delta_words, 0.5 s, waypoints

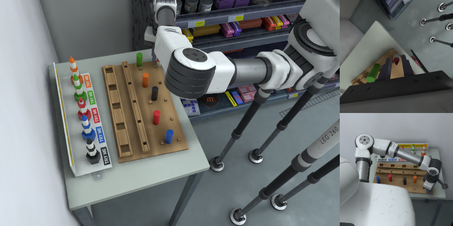R 39 735 746, 0 100 -1, 98 0 -19, 28. Base. Camera 776, 9 82 56, 99 -11 0

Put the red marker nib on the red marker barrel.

R down 9 tipaway 0 close 20
